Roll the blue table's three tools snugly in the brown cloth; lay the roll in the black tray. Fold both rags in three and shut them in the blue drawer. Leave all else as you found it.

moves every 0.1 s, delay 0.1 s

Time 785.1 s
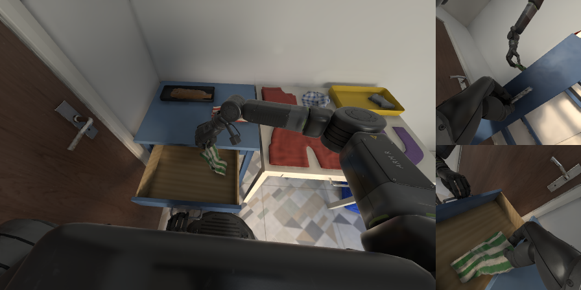C557 R489632332503600509402505481000t515543622i516559626m504556625r487551621l472554609e581572305 L466673271506545589494589455000t515459624i521450625m504454623r488450622l472446609e412615202 E505555

R484513502502503500500
R484513502502503500500
R485513501501503501500
R485513502501504501500e485504502
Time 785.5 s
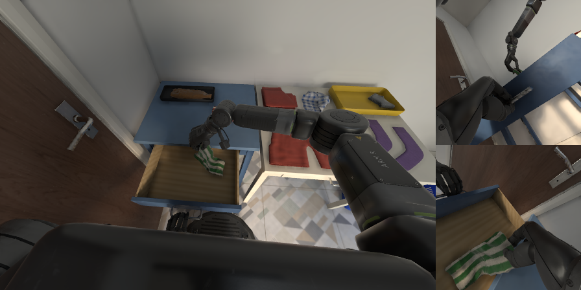C557 R482637333504599511401505485000t515543622i516559626m504556625r487551621l472554609e575575306 L466673271506545589494589455000t516459624i521450625m505454623r488450622l472446609e412615202 E505555

R485512502501504500500
R485513502502503500500
R485515502502503501500
R486516502502502502500
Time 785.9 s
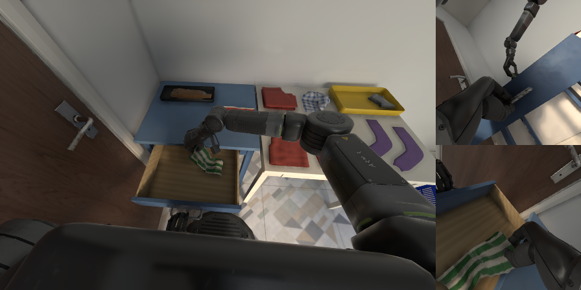C557 R476643334504599512401505490000t515543622i516559626m504556625r487551621l472554609e569576307 L466673271506545589494589455000t516459624i521450625m505454623r488450622l472446609e412616202 E505555

R486517502501503502500
R486518501501503502500
R486518501501503502500
R486518501502502502500
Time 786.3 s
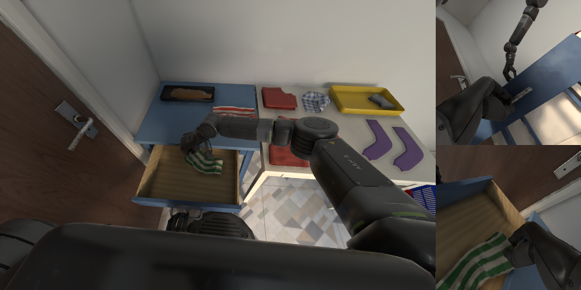C557 R470650334502599513400503493000t515543622i516559626m504556625r487551621l472554609e563581306 L466673271506545589494589455000t516459624i521450625m505454623r488450622l472446609e412616202 E505555

R486517502502502503500
R487517502502502503500
R492510501
R497504500
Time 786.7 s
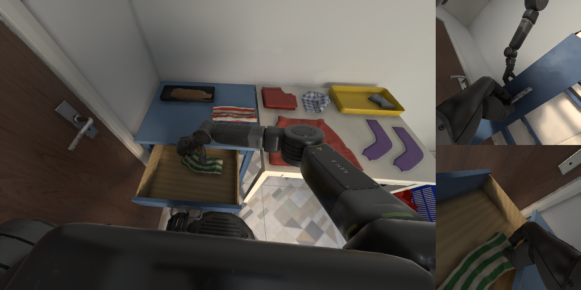C557 R464657335500599515400500496000t515543622i516559626m504556625r487551621l472554609e557586304 L466673271506545589494589455000t516459624i521450625m505454623r488450622l472446609e412616202 E505555

hold
hold
hold
R495505501500501500500
